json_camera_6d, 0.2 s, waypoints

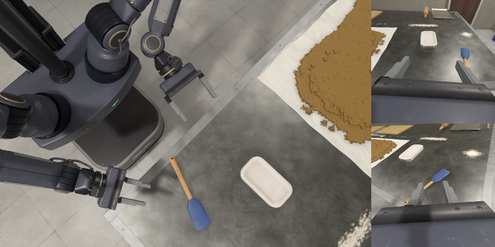R -123 209 871, 89 29 36, -26 96 -15, 42. L 39 -53 894, 60 78 18, -77 63 -10, 104. Camera 1045, -1 -23 -97
{"right": {"position": [-0.123, 0.209, 0.871], "rotation": [0.385, -0.040, -0.922, -0.256, 0.955, -0.148], "gripper": 0.042}, "left": {"position": [0.039, -0.053, 0.894], "rotation": [0.196, 0.079, -0.977, -0.773, 0.625, -0.104], "gripper": 0.104}}

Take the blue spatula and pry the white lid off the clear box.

{"right": {"position": [-0.109, 0.208, 0.884], "rotation": [0.379, 0.005, -0.925, -0.365, 0.920, -0.144], "gripper": 0.042}, "left": {"position": [0.052, -0.031, 0.907], "rotation": [0.215, 0.073, -0.974, -0.751, 0.649, -0.118], "gripper": 0.104}}
